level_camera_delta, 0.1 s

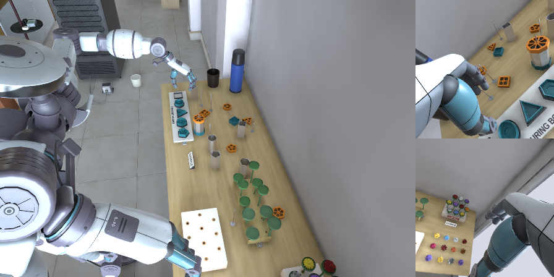R -96 484 176, 0 100 0, 99 0 -12, 119, tips 21 -14 152, 30 130 154, 6 130 155. L -136 926 1299, 1 100 1, -99 1 11, 63, tips 21 -16 153, 33 -99 155, 9 -99 155. Base. Camera 1931, 0 72 69, 100 0 0

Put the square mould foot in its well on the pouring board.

R502500500500500500500t500500500 L551497478500514501501t500500500i500500500m500501500 B500500500
